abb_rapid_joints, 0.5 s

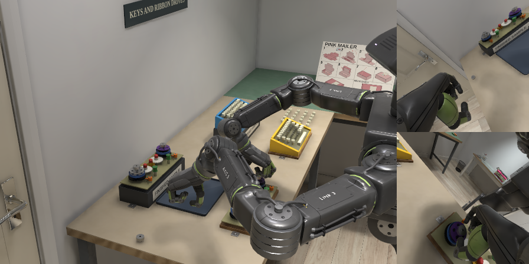R joints 91 22 -110 75 117 -102 -146, 432 -152 888, -1 0 -100, -95 -30 1, 21, tips 16 22 107, 17 72 107, 7 43 74, -10 40 66, -22 39 59. L joints 86 61 -82 112 60 -73 56, 517 256 1000, 0 -1 -100, -100 -2 0, 11, tips 17 -28 106, 18 -66 108, 6 -43 74, -10 -40 66, -21 -39 59. Torso joints 421. Base. Camera 66 1184 1687, 37 -83 -41, -91 -41 0
T_ROB_R: MoveAbsJ [90.5,21.5,-109.6,75.4,116.8,-102.1,-145.9], vmax, fine, tool0;
T_ROB_R: g_MoveTo 21.2;
T_ROB_R: Set_thumb [16.5,21.6,106.6];
T_ROB_R: Set_index [16.8,72.1,107.4];
T_ROB_R: Set_middle [6.6,43.4,73.9];
T_ROB_R: Set_ring [-9.8,40.2,66.0];
T_ROB_R: Set_little [-21.6,39.2,59.4];
T_ROB_L: MoveAbsJ [86.3,60.5,-82.0,112.3,60.3,-72.9,56.1], vmax, fine, tool0;
T_ROB_L: g_MoveTo 11.4;
T_ROB_L: Set_thumb [17.3,-28.3,106.2];
T_ROB_L: Set_index [17.8,-66.0,107.9];
T_ROB_L: Set_middle [6.2,-43.4,74.0];
T_ROB_L: Set_ring [-9.7,-40.2,66.3];
T_ROB_L: Set_little [-21.3,-38.6,59.2];
Set_torso [421.2];
Set_base [0.0,0.0,0.0];

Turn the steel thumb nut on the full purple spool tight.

T_ROB_R: MoveAbsJ [91.2,19.5,-110.9,79.1,109.6,-104.4,-157.5], vmax, fine, tool0;
T_ROB_R: Set_thumb [16.5,21.3,105.9];
T_ROB_R: Set_index [16.8,72.4,107.3];
T_ROB_R: Set_middle [6.6,43.5,74.0];
T_ROB_R: Set_ring [-9.8,40.2,65.8];
T_ROB_R: Set_little [-21.3,39.3,59.0];
T_ROB_L: MoveAbsJ [86.0,60.5,-82.1,112.3,59.9,-72.6,56.2], vmax, fine, tool0;
T_ROB_L: g_MoveTo 11.6;
T_ROB_L: Set_thumb [17.3,-27.5,106.6];
T_ROB_L: Set_index [17.8,-65.8,107.9];
T_ROB_L: Set_middle [6.2,-43.6,73.9];
T_ROB_L: Set_ring [-9.8,-40.2,66.4];
T_ROB_L: Set_little [-20.8,-38.9,58.7];
Set_torso [424.0];
